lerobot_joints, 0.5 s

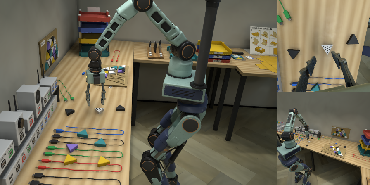R joints -36 41 -14 108 17 34 70, 459 193 80, -1 -1 -100, -86 -52 1, 64. Torso joints 360. Base. Camera -25 1461 788, 17 -89 -43, -97 -22 7
{"j1.pos": -35.5, "j2.pos": 41.0, "j3.pos": -14.1, "j4.pos": 107.7, "j5.pos": 16.5, "j6.pos": 33.7, "j7.pos": 69.7, "grip.pos": 46, "t1.pos": 360.5, "forward.pos": 0.0, "left.pos": 0.0, "turn_left.pos": 0.0}

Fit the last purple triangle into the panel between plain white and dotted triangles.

{"j1.pos": -47.3, "j2.pos": 47.3, "j3.pos": -14.0, "j4.pos": 94.4, "j5.pos": 15.9, "j6.pos": 40.6, "j7.pos": 80.8, "grip.pos": 46, "t1.pos": 360.5, "forward.pos": 0.0, "left.pos": 0.0, "turn_left.pos": 0.0}
